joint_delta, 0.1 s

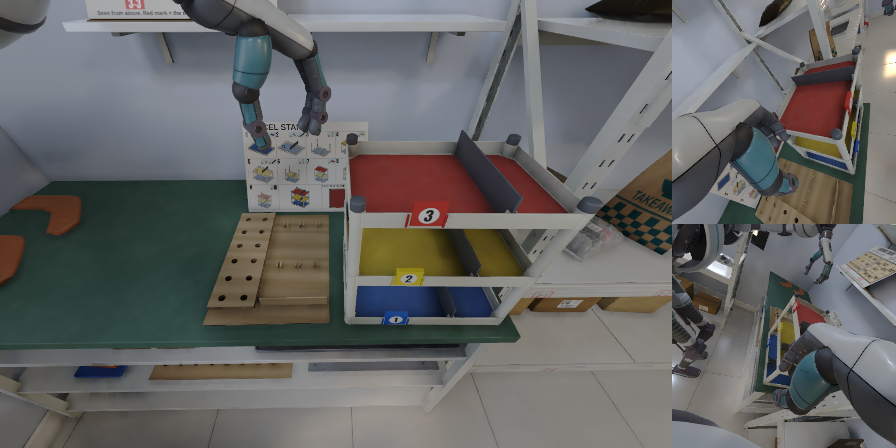R joints 8 74 59 113 122 -107 -41, 402 -527 402, 0 0 -100, 34 94 0, 33, tips 21 31 153, 29 85 155, 6 85 154. L joints 131 51 -75 122 95 -74 30, 583 62 446, 0 0 -100, -70 72 0, 61, tips 21 -17 153, 34 -98 154, 9 -98 155. Torso joints 450. Base. Head -1 42. Camera 215 -1 593, 74 -1 -67, -2 -100 0

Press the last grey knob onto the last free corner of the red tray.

done
